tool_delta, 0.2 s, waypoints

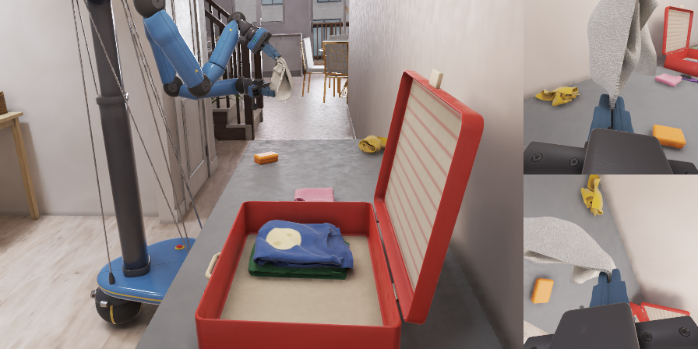R 53 169 1976, 70 64 -32, 58 -77 -27, 3. L 39 333 2066, 65 7 -76, -76 16 -63, 6. Base. Camera 574, -1 32 95, 100 4 0

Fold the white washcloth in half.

R493503506500505496497 L505494491503488508494 B500500500
